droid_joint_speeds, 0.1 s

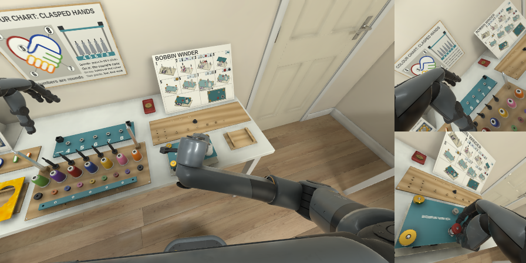R joints 25 28 -64 118 -3 -103 89, 455 -34 85, 0 -1 -100, 94 -33 1, 8, tips 11 33 121, 25 69 125, 6 47 115, -14 43 57. L joints 3 58 22 130 59 -96 24, 479 398 325, 0 1 -100, -100 -1 0, 96, tips 17 13 122, 29 -106 123, 6 -107 125, -18 -107 121. Torso joints 703. Base. Head -5 52. Camera 124 -8 645, 61 -5 -79, -9 -100 0

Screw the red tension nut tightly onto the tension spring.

[0.00, 0.00, 0.00, 0.00, 0.00, 0.00, 0.00, 0.84, 0.010, -0.043, 0.007, 0.001, 0.021, -0.001, 0.000, 0.068, 0.024, 0.000, -0.010, 0.020, 0.00, 0.00, 0.00, 0.00, 0.00, 0.00, 0.00, 0.00, 0.000, 0.000, 0.000, 0.000, 0.000, 0.000, 0.000, 0.000, 0.000, 0.000, 0.000, 0.000, 0.000, 0.000, 0.000, 0.00, 0.00, 0.00]
